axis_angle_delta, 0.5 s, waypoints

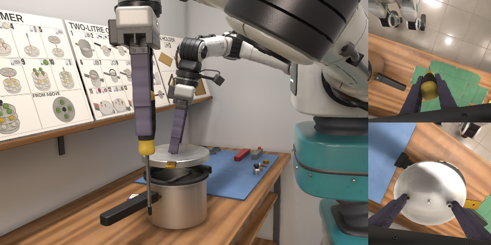R 449 -53 208, 20 3 -98, -19 98 -1, 111. L 382 330 328, 0 0 -100, -26 97 0, 29. Base. Camera 194 789 412, 26 -95 -16, -97 -26 -3

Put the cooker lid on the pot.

right position: -0.6 2.2 -1.4; rotation: 0.01 -0.96 0.29 0.1; gripper: 10.1
left position: 0.0 -0.1 0.0; gripper: 0.0
base: 0.0 0.0 0.0
